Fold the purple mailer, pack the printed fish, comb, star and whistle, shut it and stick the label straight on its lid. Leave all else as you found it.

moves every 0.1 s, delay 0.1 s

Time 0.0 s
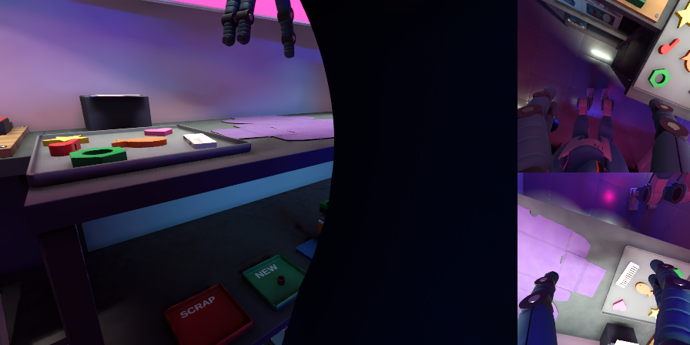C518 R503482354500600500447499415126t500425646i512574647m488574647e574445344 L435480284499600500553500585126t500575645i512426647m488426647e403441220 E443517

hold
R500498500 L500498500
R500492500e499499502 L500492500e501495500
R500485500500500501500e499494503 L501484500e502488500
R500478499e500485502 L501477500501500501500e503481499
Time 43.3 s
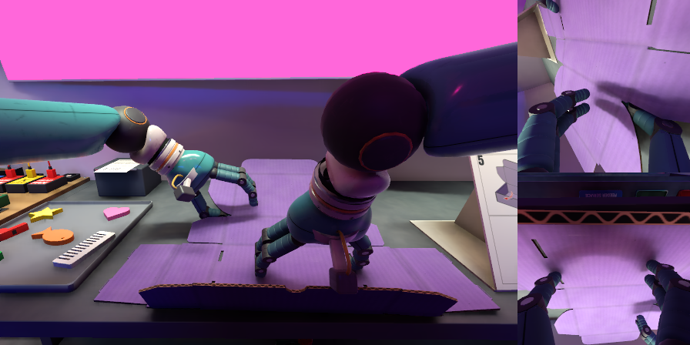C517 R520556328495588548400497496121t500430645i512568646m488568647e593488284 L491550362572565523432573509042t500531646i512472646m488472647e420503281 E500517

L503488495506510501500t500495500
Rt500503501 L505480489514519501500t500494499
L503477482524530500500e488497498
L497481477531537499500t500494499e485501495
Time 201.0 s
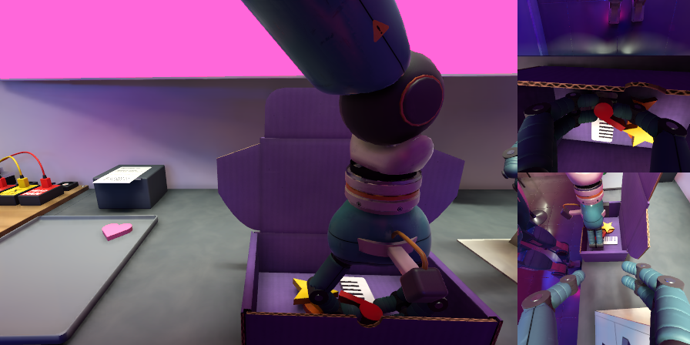C518 R575520309433574500501500600052t500464646i512533646m488534647e637466239 L531558306509600505400508505016t500519629i512486631m488486631e473452282 E500517

R498494503500500503500t500502500i500499500m500498500 L500499500t500501500i500501500m500501500
R497491504500500504500t500505499i500496500m500495499 L500498500t500502500i500498500m500498500
R496490504500501505500t500506500i500495500m500494500 L500495500t500503500i500497500m500497500
R496490503500501505500t500505500i500495500m500495500 L500480500t500503500i500495500m500495500
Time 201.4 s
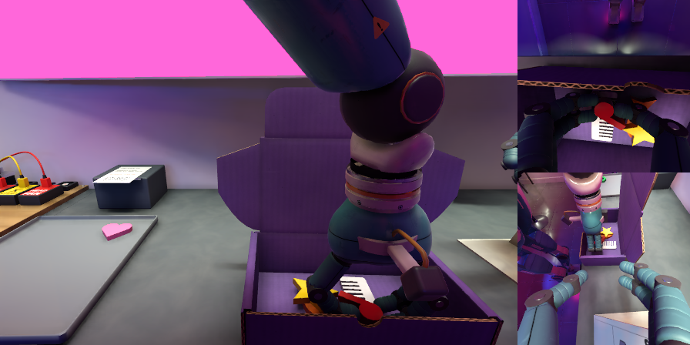C518 R574517311430571501501500600043t500469645i512530646m488529646e636466240 L531558306509600505400508505019t500521629i512485631m488485631e473452282 E500517

R496489504501500505500t500505500i500495500m500495500 L498465501500499499500t500506500i500491500m500492500
R495488505501500506500t500502500i500499500m500499500 L488454501498496498500t500503500i500493500
R494489506500501507500t500505499i500497500m500496499 L476452501496493497500t500502500
R493488507500501507500t500501500i500499500m500499500 L458463502494487495500
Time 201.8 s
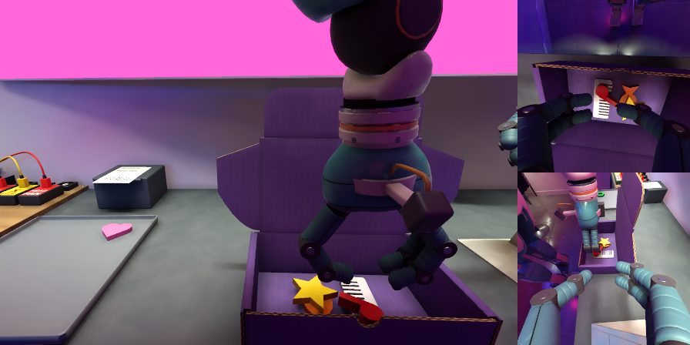C518 R572512313424565502502500600032t500475645i512525646m488524647e636467240 L528542306511599504401511501031t500525629i512477631m488477631e468442282 E500517

R493488508500501508500t500504499i500497499m500496499 L445479502491482492500
R491490509500501508500t500499500i500499500m500501500 L438487502490480491500
R490491510500501508500 L436488503490479491500
R490492510500500507500 L442488506487473488500
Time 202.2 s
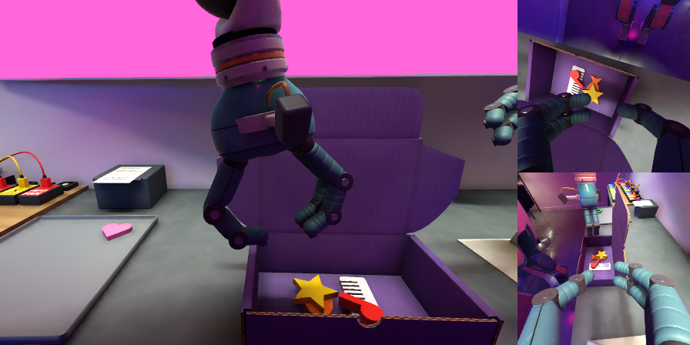C518 R568507316417555503503500600028t500477645i512523646m488522646e636469242 L504532306523597496406521473032t500525629i512476631m488476631e441432281 E500517

R491495510500500507500 L449489511484466485500
R491497510500501507500 L461490516482462484500
R492497509501501506500 L473491519481460483500e457512486
R493497508501501505500 L481492521480458482500e470507487
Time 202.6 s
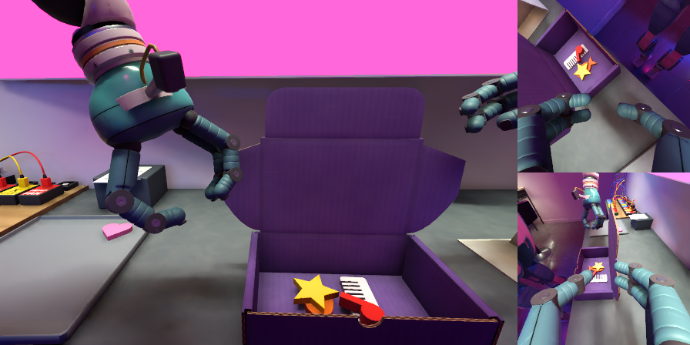C518 R564505321412547503504500600030t500476645i512523646m488523646e634473246 L485527311548587492439527425032t500525629i512476631m488476631e411436275 E500517

R494498507500501505500e497512506 L486492521481458481500e477505489
R494498507500500504500e497514506 L489493524481458481500e483504490
R494500506500500504500e496513506 L492496526481460483500e488506495
R495497506e497510504 L502497528488473489500e501506503
